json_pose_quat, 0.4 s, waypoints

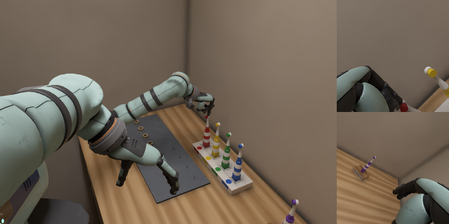R 340 31 1205, 0 0 -100, 100 0 0, 81, tips 13 -10 103, 18 89 104, 3 90 105. L 479 600 996, 17 10 -98, -84 -50 -20, 0, tips 17 -37 68, 15 -39 104, 5 -37 63. Base. Camera 423 -310 1586, -10 84 -54, 99 10 -2
{"right": {"position": [0.340, 0.031, 1.205], "rotation": [0.000, -0.707, -0.708, 0.002], "gripper": 0.081, "thumb": [0.013, -0.010, 0.103], "index": [0.018, 0.089, 0.104], "middle": [0.003, 0.090, 0.105]}, "left": {"position": [0.479, 0.600, 0.996], "rotation": [0.086, -0.865, 0.491, -0.052], "gripper": 0.000, "thumb": [0.017, -0.037, 0.068], "index": [0.015, -0.039, 0.104], "middle": [0.005, -0.037, 0.063]}, "base": [0.000, 0.000, 0.000]}

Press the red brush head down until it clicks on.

{"right": {"position": [0.342, 0.034, 1.205], "rotation": [0.000, -0.707, -0.707, 0.002]}, "left": {"position": [0.488, 0.586, 1.013], "rotation": [0.084, -0.866, 0.491, -0.050], "thumb": [0.018, -0.037, 0.068], "index": [0.014, -0.043, 0.106]}}
